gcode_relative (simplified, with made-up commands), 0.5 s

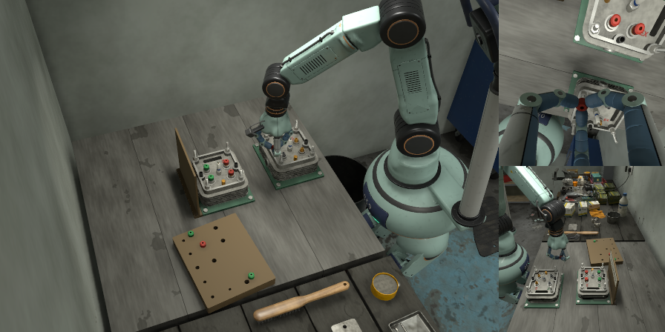R 328 -157 156, 0 1 -100, -24 -97 -1, 12, tips 0 -14 131, 13 7 131, -12 6 132. Base. Camera 791 885 1287, -24 -64 -73, -94 34 1

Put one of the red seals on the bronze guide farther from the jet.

G91 G1 X-88.7 Y-67.9 Z-10.5 A0.0 B0.0 C0.0 S0.0
